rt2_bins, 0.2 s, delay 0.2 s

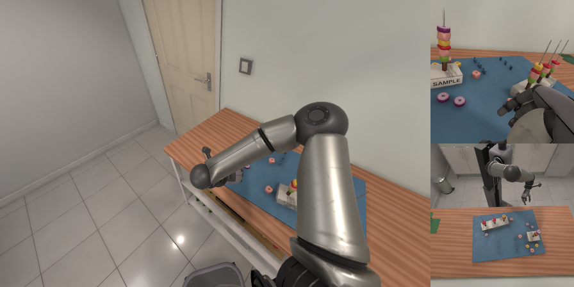R 422 -157 144, 51 -16 -84, -27 -96 1, 25, tips 13 13 104, 13 65 105, 5 37 62, -8 33 56. Base. Camera 130 -20 636, 68 -16 -72, -23 -97 0

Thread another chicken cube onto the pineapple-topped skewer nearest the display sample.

0 120 110 119 127 125 100 175 128 128 128 128 128 128 128 128 128 128 128 128 128 128 128
